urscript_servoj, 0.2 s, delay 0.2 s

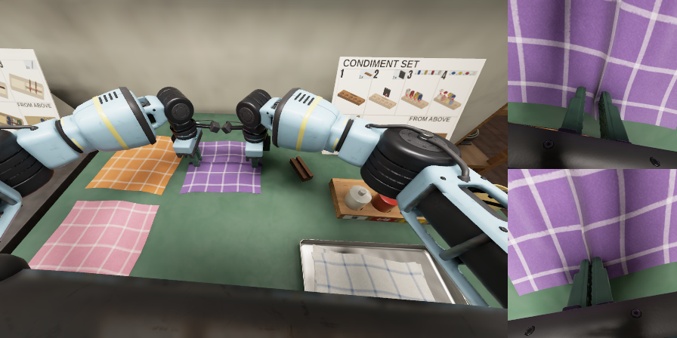R joints 111 1 -88 63 81 -87 -29, 574 27 13, 1 -1 -100, 100 1 0, 2. L joints 109 38 -85 87 81 -87 -41, 572 226 14, 0 0 -100, -100 -1 0, 18. Torso joints 362. Base. Head 4 52. Camera 204 5 456, 61 4 -79, 7 -100 0
servoj([1.9412, 0.0168, -1.5423, 1.0916, 1.4120, -1.5233, -0.5067]) # right
rq_move(250) # right
servoj([1.9027, 0.6706, -1.4882, 1.5166, 1.4203, -1.5217, -0.7158]) # left
rq_move(214) # left
set_torso([0.362])
set_base([0.000, 0.000, 0.0000])
set_head([0.0693, 0.9087])

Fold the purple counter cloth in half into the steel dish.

servoj([1.9385, 0.0159, -1.5435, 1.0881, 1.4114, -1.5207, -0.5086]) # right
rq_move(248) # right
servoj([1.9002, 0.6660, -1.4885, 1.5057, 1.4251, -1.5237, -0.7221]) # left
rq_move(223) # left
